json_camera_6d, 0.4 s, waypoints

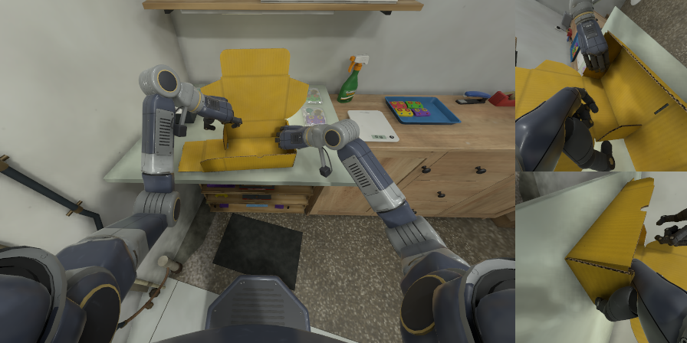R 119 -108 678, 10 -16 98, -99 4 11, 5, tips 12 43 122, 20 63 124, 4 64 123, -12 63 121, -28 63 109. L -114 -146 614, -5 24 97, -99 10 -7, 33, tips 15 -14 109, 15 -80 111, 6 -43 74, -10 -40 66, -21 -39 60. Base. Camera 506, 0 -60 -80
{"right": {"position": [0.119, -0.108, 0.678], "rotation": [0.060, 0.986, 0.158, -0.993, 0.043, 0.109], "gripper": 0.005, "thumb": [0.012, 0.043, 0.122], "index": [0.020, 0.063, 0.124], "middle": [0.004, 0.064, 0.123], "ring": [-0.012, 0.063, 0.121], "little": [-0.028, 0.063, 0.109]}, "left": {"position": [-0.114, -0.146, 0.614], "rotation": [0.118, 0.964, -0.236, -0.992, 0.104, -0.073], "gripper": 0.033, "thumb": [0.015, -0.014, 0.109], "index": [0.015, -0.080, 0.111], "middle": [0.006, -0.043, 0.074], "ring": [-0.010, -0.040, 0.066], "little": [-0.021, -0.039, 0.060]}, "base": [0.000, 0.000, 0.000]}

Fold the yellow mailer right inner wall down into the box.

{"right": {"position": [0.120, -0.097, 0.696], "rotation": [0.073, 0.986, 0.151, -0.992, 0.056, 0.114], "gripper": 0.000, "thumb": [0.012, 0.045, 0.122], "index": [0.020, 0.062, 0.124], "middle": [0.004, 0.063, 0.123], "ring": [-0.012, 0.062, 0.121], "little": [-0.028, 0.063, 0.109]}, "left": {"position": [-0.114, -0.146, 0.616], "rotation": [0.118, 0.964, -0.238, -0.992, 0.103, -0.074], "gripper": 0.034, "thumb": [0.015, -0.014, 0.109], "index": [0.015, -0.081, 0.111], "middle": [0.006, -0.043, 0.074], "ring": [-0.010, -0.040, 0.066], "little": [-0.021, -0.039, 0.059]}, "base": [0.000, 0.000, 0.000]}
